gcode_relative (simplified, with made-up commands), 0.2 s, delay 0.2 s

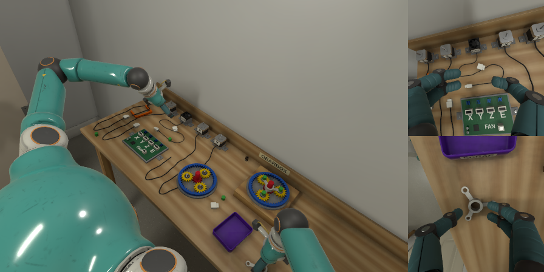R 372 -363 45, 1 0 -100, 99 -13 1, 44, tips 0 -33 145, 12 28 146, -12 28 146. L 556 275 145, 55 4 -83, -19 -97 -17, 49, tips 0 34 130, 12 -32 131, -12 -32 131. Base. Camera 11 -365 782, 58 45 -68, 67 -73 9

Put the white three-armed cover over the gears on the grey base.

T1 G91 G1 X0.0 Y0.0 Z0.0 A0.0 B0.0 C0.0 S45.8
T2 G91 G1 X0.0 Y0.0 Z0.0 A0.0 B0.0 C0.0 S49.7
